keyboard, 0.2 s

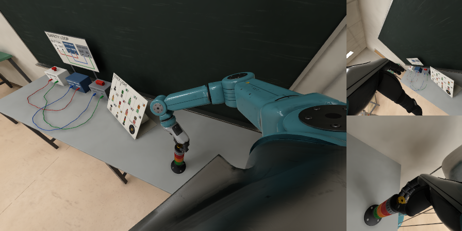R 32 578 325, 0 100 1, 67 0 -74, 19, tips 15 29 124, 24 62 126, 6 63 125. L -149 -152 222, -12 98 17, 60 21 -77, 96, tips 15 12 123, 21 -106 124, 4 -106 125. Base. Camera 827, 0 75 66, 100 0 0

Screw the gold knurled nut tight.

R> f1 e23 x15 thumb 1 3 -1
